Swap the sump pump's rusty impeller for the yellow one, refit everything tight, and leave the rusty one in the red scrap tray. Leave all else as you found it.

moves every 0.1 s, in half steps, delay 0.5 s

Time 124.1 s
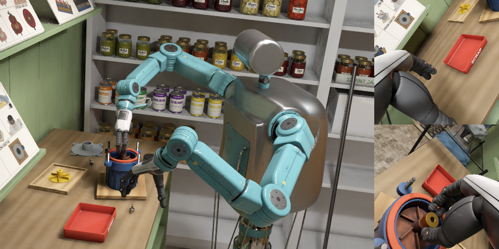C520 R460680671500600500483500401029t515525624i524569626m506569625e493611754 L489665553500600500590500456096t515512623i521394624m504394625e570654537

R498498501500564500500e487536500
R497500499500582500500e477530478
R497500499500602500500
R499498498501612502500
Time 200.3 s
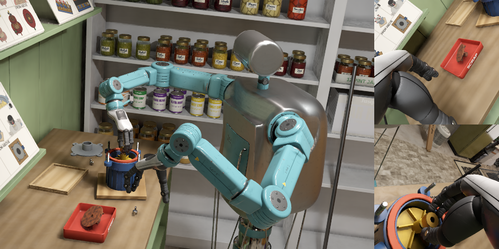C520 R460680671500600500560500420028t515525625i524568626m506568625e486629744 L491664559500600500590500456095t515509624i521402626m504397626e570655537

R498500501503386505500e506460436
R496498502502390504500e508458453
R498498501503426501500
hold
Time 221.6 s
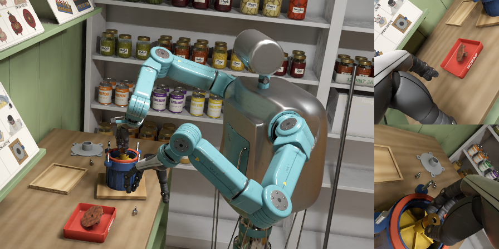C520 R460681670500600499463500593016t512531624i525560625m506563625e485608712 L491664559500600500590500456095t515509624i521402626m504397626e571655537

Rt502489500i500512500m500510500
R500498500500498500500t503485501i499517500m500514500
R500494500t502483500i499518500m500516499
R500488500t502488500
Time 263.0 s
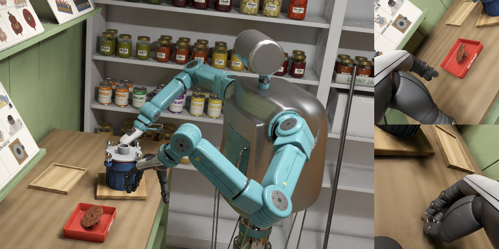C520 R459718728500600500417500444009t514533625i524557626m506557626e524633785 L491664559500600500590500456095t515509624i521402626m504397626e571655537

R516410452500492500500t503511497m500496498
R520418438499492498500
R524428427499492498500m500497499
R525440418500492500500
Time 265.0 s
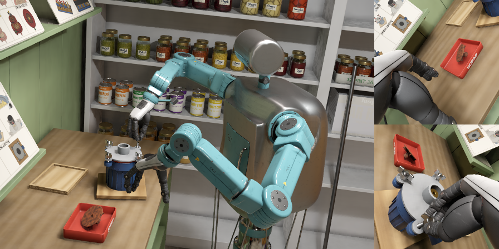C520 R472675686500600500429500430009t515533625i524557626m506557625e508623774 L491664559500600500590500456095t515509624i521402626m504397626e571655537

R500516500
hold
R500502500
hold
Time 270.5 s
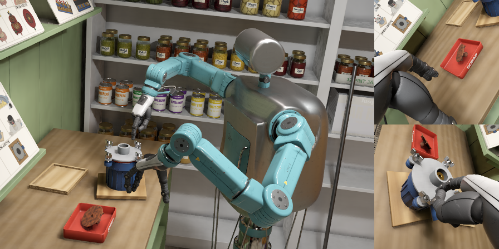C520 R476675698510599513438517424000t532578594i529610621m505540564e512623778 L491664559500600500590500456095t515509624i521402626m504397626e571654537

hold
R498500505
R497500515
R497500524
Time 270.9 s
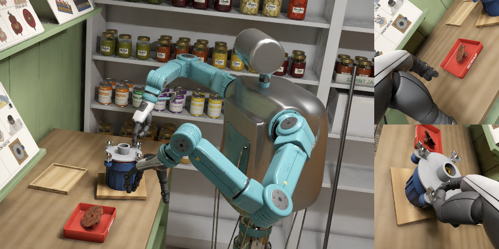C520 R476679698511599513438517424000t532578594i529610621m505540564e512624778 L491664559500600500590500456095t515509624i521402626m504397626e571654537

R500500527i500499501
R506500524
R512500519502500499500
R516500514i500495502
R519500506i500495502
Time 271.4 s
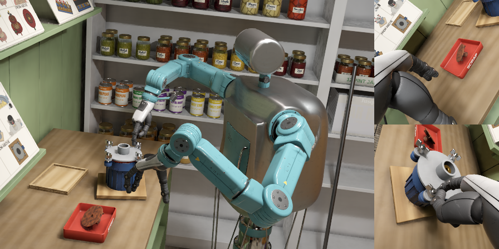C520 R476679701511599513438517424000t532578594i529611620m505540564e514625780 L491664559500600501590500456095t515509624i521402626m504397626e571654537

R521500498i500495502
R522500491i500495502
R521500485i501496501
R516500478
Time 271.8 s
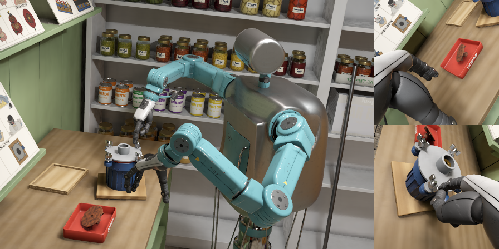C520 R477679705511598514437517424000t532578594i529613620m505540564e518626782 L491664559500600501590500456095t515509624i521402626m504397626e571654537

R511500474
R506500472i503501500
R500500473i503502499e476488483 Le499500498
R494500474i503503499
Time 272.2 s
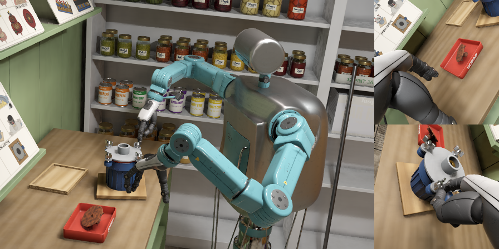C520 R481679704511598514437518424000t532578594i527609622m505540564e519626783 L491664559500600500590500456095t515509624i521402626m504397626e571654537

R486500480i502504499
R481500489i502505498
R479500497i501506498
R478500505i500505498
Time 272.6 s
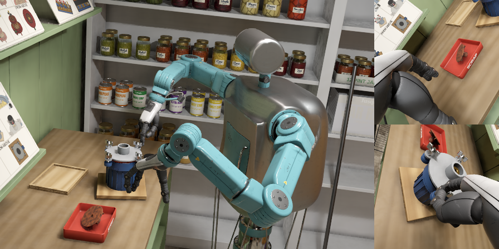C520 R483679698511598514437518424000t532578594i528605623m505540564e514625780 L491664560500600500590500456095t515509624i521402626m504397626e571654537

R479500511i499507498
R480500517i499506498
R482500522
R489500526i497502499
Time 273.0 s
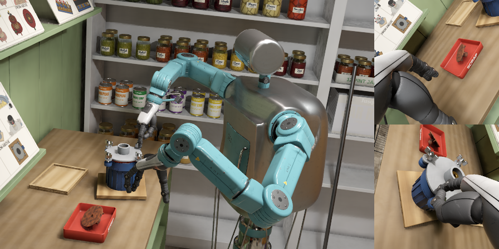C520 R480679696511598514438518424000t532578594i531606622m505540564e511624777 L491664559500600500590500456095t515509624i521402626m504397626e571654537

R496500527i496499500
R503502528i495497501
R510502524i496498501
R514500520
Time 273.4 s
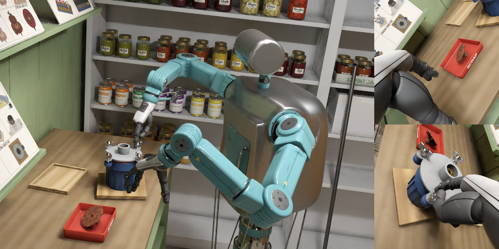C520 R476679698511598514438518423000t532578594i533614620m505540564e512624778 L491664559500600501590500456095t515509624i521402626m504397626e571654537

R519500511i499497501
R521500503i500495502
R522500495i500494502
R520500487i501494502
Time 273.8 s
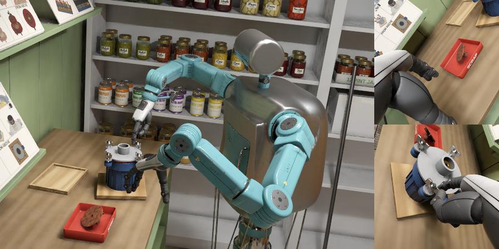C520 R476679703511598514438517424000t532578594i528616619m505540564e517625781 L491664559500600501590500456095t515509624i521402626m504397626e571654537

R518502482i501494503
R515502477i502494503
R512502471i502495502
R505500470i503498501
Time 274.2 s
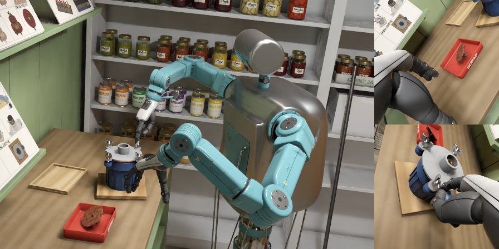C520 R480679704511598514437517424000t532578594i526614619m505540564e519626783 L491664559500600500590500456095t515509624i521402626m504397626e571654537

R497500472i504500500
R491500478i504501500
R485500483i504502499
R479500490i503504499
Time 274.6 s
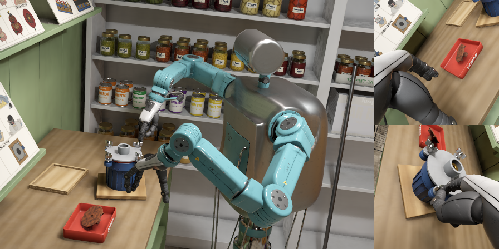C520 R483679700511598514437518424000t532578594i525605623m505540564e516625781 L491664560500600500590500456095t515509624i521402626m504397626e571654537

R478500500i502506498
R477500507
R479500515i500507498
R480500522i498508497
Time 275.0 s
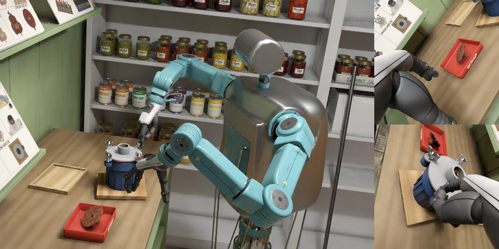C520 R481679696511598514438518424000t532578594i529601624m505540564e512624778 L491664559500600500590500456095t515509624i521402626m504397626e571654537

R484500526i496507497
R490500530i495504498
R497500529i496500500
R504500525i496500500
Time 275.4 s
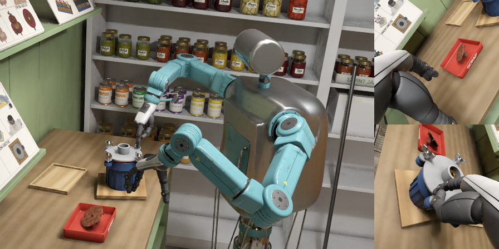C520 R478679697511598514438518423000t532578594i534607622m505540564e511624777 L491664559500600501590500456095t515509624i521402626m504397626e571654537

R511502521i496498501
R516502514i497496502
R520500508i498494503
R522500500i500493503
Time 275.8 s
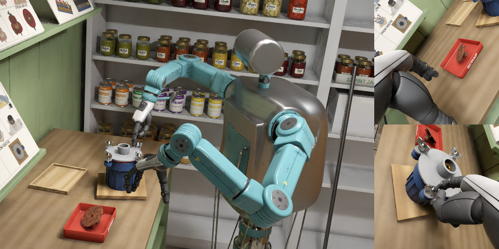C520 R476679702511598514438517423000t532578594i531617618m505540564e515625780 L491664559500600501590500456095t515509624i521402626m504397626e571654537

R522500491i500493503
R520502483i501493503
R518502478i501493503
R513502473i502493503
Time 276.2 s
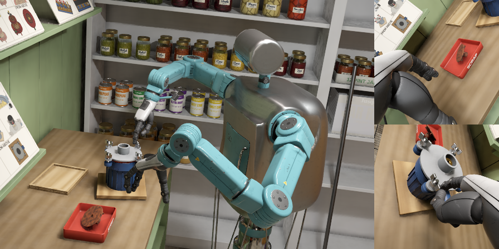C520 R478679705511598514438517424000t532578594i527618617m505540564e518626782 L491664559500600501590500456095t515509624i521402626m504397626e571654537

R508502471e476488483
R501500470i504499501e476486483 Le502496499
R494500474i504500500
R486500480i505504499
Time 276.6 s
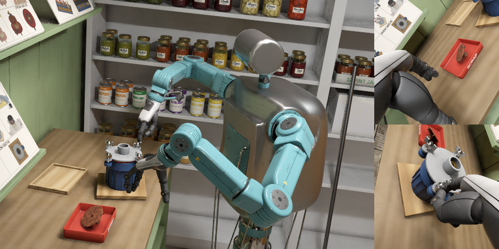C520 R482679702511598514437517425000t532578594i524609621m505540564e518626782 L491664560500600500590500456095t515509624i521402626m504397626e571654537

R481500489i505506498
R479500495i504508497
R477500503i501507497
R476500510i501506497
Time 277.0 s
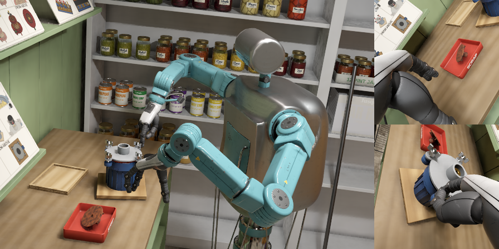C520 R483679697511598514437518424000t532578594i527602624m505540564e513624779 L491664560500600500590500456095t515509624i521402626m504397626e571654537

R480500517i500505498
R483498524i497505499
R488498529
R494500528i494499501
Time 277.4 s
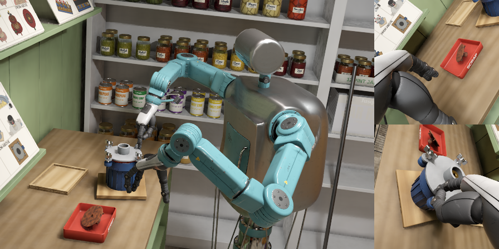C520 R479680696511598514438518424000t532578594i532606623m505540564e511624777 L491664559500600500590500456095t515509624i521402626m504397626e571654537

R500500527i496498501
R508500525i496497502
R514500520i497496502
R519502511i497494503
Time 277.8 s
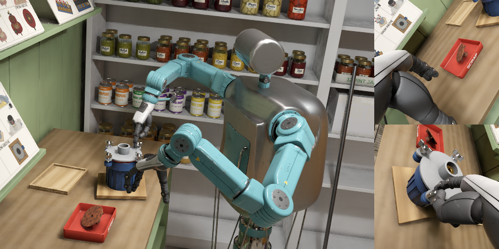C520 R476679700511598514438518423000t532578594i534615619m505540564e513625779 L491664559500600501590500456095t515509624i521402626m504397626e571654537

R518502504i498493503
Ri500493503
Ri501492503
Ri501492503
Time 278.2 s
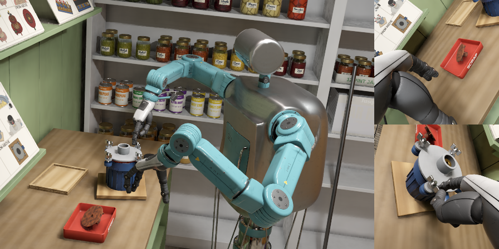C520 R477679704511599513438517424000t532578594i528617619m505540564e518626782 L491664559500600501590500456095t515509624i521402626m504397626e571654537

Ri502492502
Ri502492502
hold
R497500499i503497500
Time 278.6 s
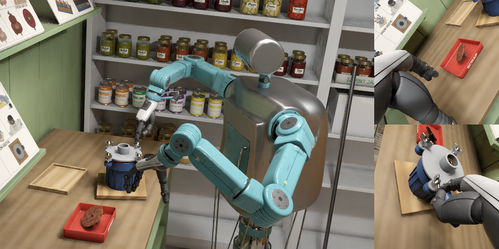C520 R479679705511599513437517424000t532578594i526614620m505540564e519626783 L491664559500600501590500456095t515509624i521402626m504397626e571654537

R487498497i503498500
R483484493i503499500
R484460490i502502500
R477454469i501504499
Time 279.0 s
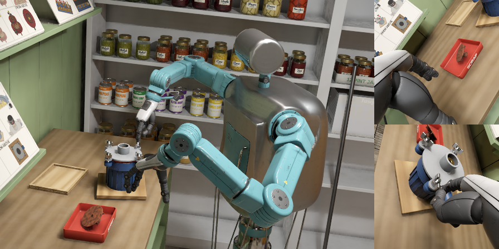C520 R479679705511598514437517424000t532578594i526605623m505540564e519626783 L491664560500600500590500456095t515509624i521402626m504397626e571654537

R460468435i500506499e435466448 Le499500498
R446484411i499506499
R439494403
R441498402
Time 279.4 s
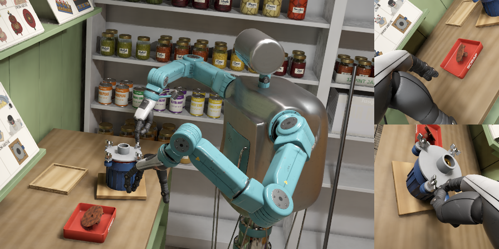C520 R477677704511598514438518424000t532578594i529603623m505540564e518626782 L491664559500600500590500456095t515509624i521402626m504397626e571654537

R441502402
R447510413
R459520433e465496430
R475528459 Le496506505
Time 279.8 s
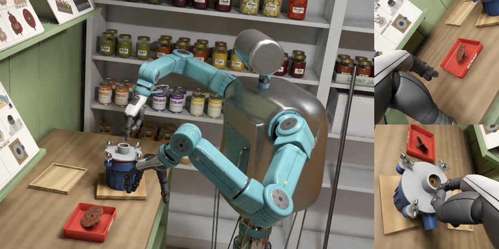C520 R466671688512598514438518424000t532578594i529610622m505540564e501618767 L491665559500600500590500456095t515509624i521402626m504397626e571654537

R490536485
R497534499
R498516501
hold
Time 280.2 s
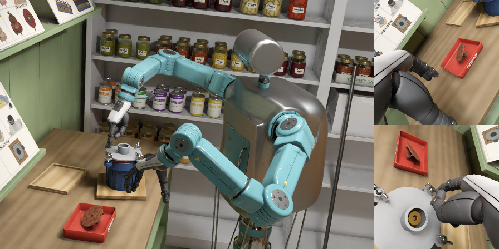C520 R455673670512598514438519424000t532578594i529610622m505540564e490616749 L491664559500600500590500456095t515509624i521402626m504397626e571654537

hold
hold
R496500511
R496500522
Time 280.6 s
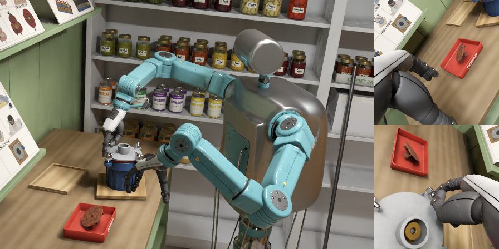C520 R453679668511598514438518424000t532578594i529610622m505540564e488619747 L491664559500600500590500456095t515509624i521402626m504397626e571655537

R500500527i500501499
R504500525i500499500
R508500521
R514500518i499495502
R519500511i500495502
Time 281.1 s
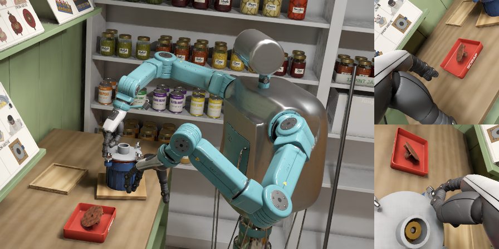C520 R453679669511598514438518424000t532578594i529611622m505540564e489619749 L491664559500600501590500456095t515509624i521402626m504397626e571655537

R521500503i500494502
R521500494
R520502487i501495501
R520500481i501497501
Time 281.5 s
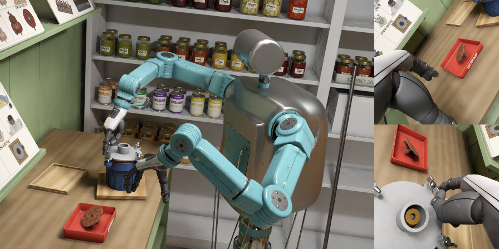C520 R453679673511598514438517424000t532578594i529614620m505540564e491619752 L491664559500600501590500456095t515509624i521402626m504397626e571655537

R515500477i502498501
R511500472e490490476
R503500471
R495500473i503502499
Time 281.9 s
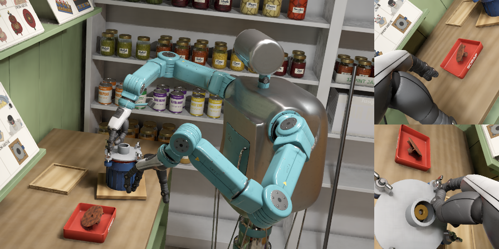C520 R458679674511598514437517424000t532578594i528609621m505540564e492619754 L491664559500600500590500456095t515509624i521402626m504397626e571655537

R489502479i502503499
R484500486i502504499
R480500492i501505498
R479500499i500506498
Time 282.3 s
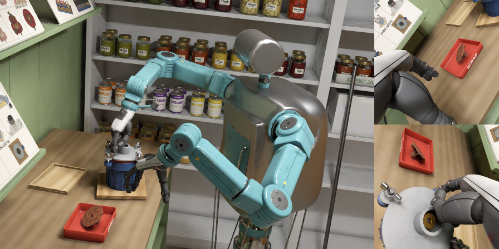C520 R460679669511598514437518424000t532578594i528604623m505540564e490618750 L491664560500600500590500456095t515509624i521402626m504397626e571654537

R477500507i499506498
R479500515i499507498
R480498522i498507498
R486500525i497504498
